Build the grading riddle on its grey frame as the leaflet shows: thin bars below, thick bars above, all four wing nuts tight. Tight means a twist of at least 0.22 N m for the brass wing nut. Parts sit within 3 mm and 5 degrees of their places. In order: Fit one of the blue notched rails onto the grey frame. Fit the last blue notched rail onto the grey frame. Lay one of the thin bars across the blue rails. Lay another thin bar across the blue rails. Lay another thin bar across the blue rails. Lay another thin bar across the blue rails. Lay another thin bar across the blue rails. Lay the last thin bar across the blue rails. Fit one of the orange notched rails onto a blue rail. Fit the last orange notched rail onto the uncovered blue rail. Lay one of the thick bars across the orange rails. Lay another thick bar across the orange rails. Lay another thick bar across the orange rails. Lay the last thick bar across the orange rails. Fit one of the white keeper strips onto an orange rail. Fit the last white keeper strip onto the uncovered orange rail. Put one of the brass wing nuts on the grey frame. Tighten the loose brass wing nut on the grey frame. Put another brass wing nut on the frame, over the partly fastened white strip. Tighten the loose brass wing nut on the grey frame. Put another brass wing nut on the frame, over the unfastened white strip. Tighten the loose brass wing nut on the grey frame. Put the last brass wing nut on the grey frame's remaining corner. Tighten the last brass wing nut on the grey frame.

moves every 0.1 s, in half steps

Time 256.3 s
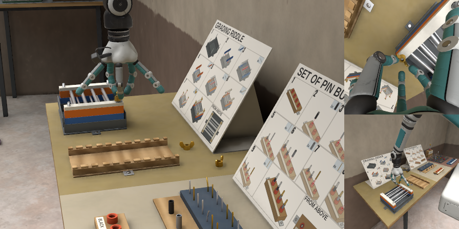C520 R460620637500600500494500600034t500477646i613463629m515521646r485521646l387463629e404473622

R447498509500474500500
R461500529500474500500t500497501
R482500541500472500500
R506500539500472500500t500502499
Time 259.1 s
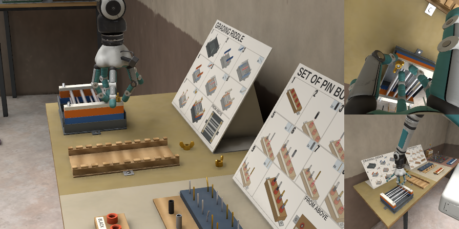C520 R458622634500600500404500527037t500473647i613463629m515521646r485521646l387463629e404473620

Rt500501500
hold
hold
hold
R500498498t500502500m499499500r501499500
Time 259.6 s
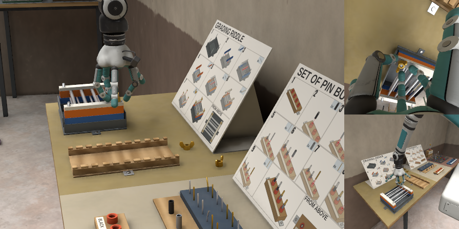C520 R458622635500600500404500528036t500474647i613463629m515521646r485521646l387463629e405473621

Rt500506500m497496500r503496500
hold
Rt500506500m497496500r503496500
Rt500506500m497496500r503496500
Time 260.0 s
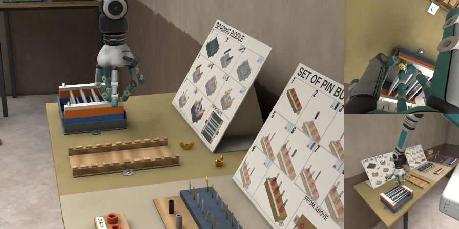C520 R458622635500600500404500528024t500481647i613463629m512517647r488517647l387463629e405473621

Rt500506500m497496500r503496500
Rt500506500m497496500r503496500
Rt500506500m497496500r503496500
Rt500501499m497496500r503496500
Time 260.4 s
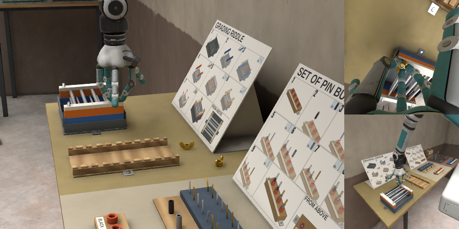C520 R459622635500600500404500528014t500486648i613463629m509512647r491513647l387463629e405473621

Rm497496500r503495500
R498500498t500504498m499499499r501499499
Rt500517491i497501503m493491493r507491493l502501502
Rt500528482i494502505m487483485r513483485l504501504
Rt500533474i494502505m483477479r517476478l506502505
